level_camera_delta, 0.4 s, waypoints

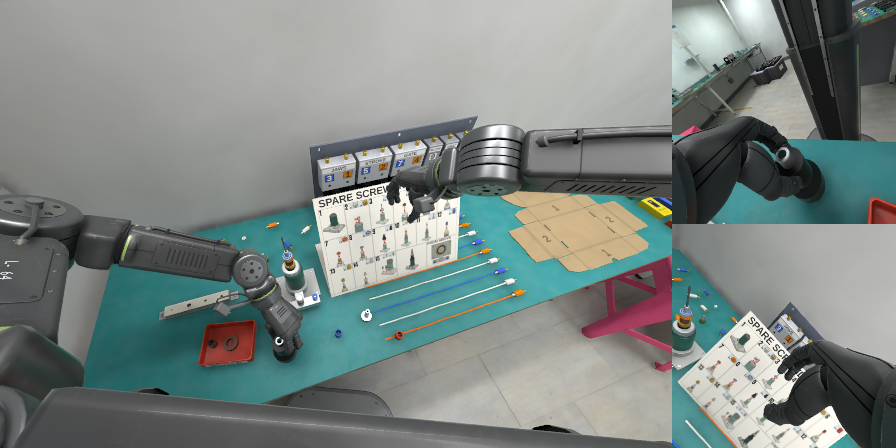R 131 368 324, 0 100 0, -44 0 90, 40, tips 12 13 105, 20 66 105, 5 65 105, -8 34 56, -18 33 50. L -122 609 136, -13 97 -21, -83 1 55, 30, tips 13 -18 104, 20 -61 106, 5 -60 105, -9 -36 47, -18 -35 43. Base. Head 4 52. Camera 699, 0 79 61, 100 0 0

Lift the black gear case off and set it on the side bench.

R500500500500500500499t500500500i500500500m500500500r500500500l500500500 L500511500501501500485t501485496i500509498m500505499r500501500l500500500 B500500500 E500500
